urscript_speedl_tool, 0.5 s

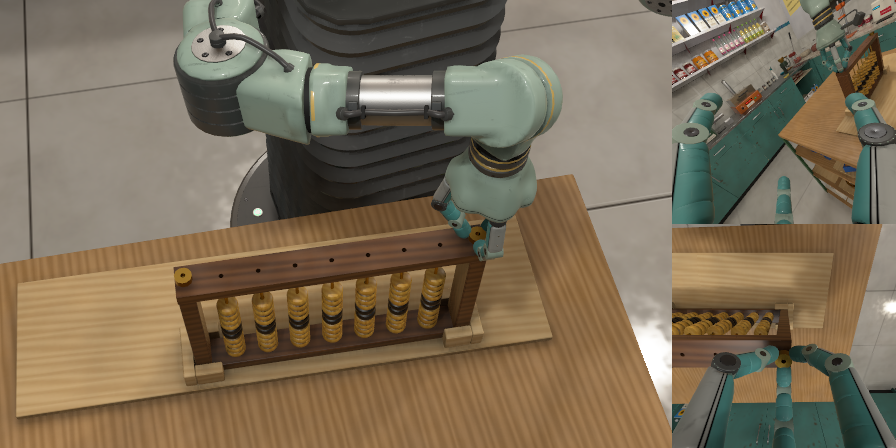R 165 956 587, 0 100 0, 94 0 -35, 15, tips 0 -15 146, 13 8 146, -13 8 146. L 510 873 779, -49 7 -87, -87 4 49, 142, tips 0 82 147, 71 -41 147, -71 -41 147. Camera 2013, 0 85 53, 100 0 0

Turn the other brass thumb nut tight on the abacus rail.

speedl(in_tool([0.000, -0.001, 0.000, 0.00, 0.00, 0.00]), a=5) # right
rq_move(213) # right
set_thumb([0.000, -0.018, 0.006]) # right
set_index([0.019, 0.010, 0.007]) # right
set_middle([-0.015, 0.013, 0.004]) # right
speedl(in_tool([0.000, 0.000, 0.000, 0.00, 0.00, 0.00]), a=5) # left
rq_move(0) # left
set_thumb([0.000, 0.000, 0.000]) # left
set_index([0.000, 0.000, 0.000]) # left
set_middle([0.000, 0.000, 0.000]) # left
